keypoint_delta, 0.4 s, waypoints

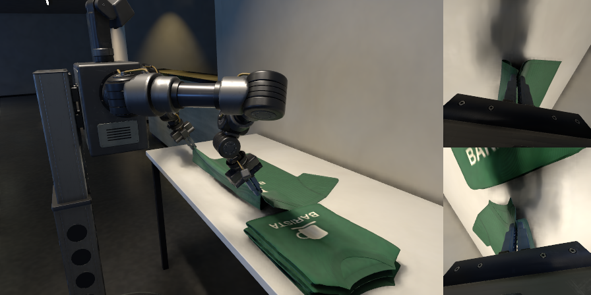R 102 457 1048, 47 85 22, -78 52 -35, 4. L -161 455 1617, 47 85 22, 78 -52 35, 5. Base. Camera 555, -1 28 96, 100 4 0

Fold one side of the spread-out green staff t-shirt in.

R470525487503497501511494505 L471526487502497502510493506 B500500500
